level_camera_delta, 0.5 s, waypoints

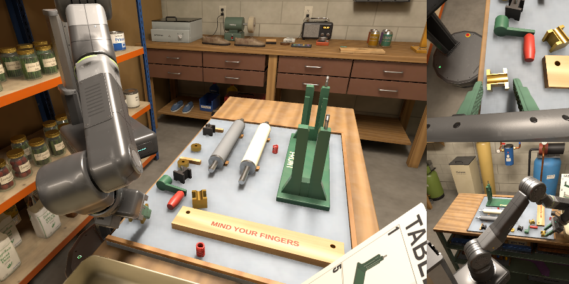R -175 422 482, 14 78 61, 98 0 -22, 48. Base. Camera 468, -1 47 88, 100 1 0

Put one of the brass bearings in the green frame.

R500504506501500500500 B500500500
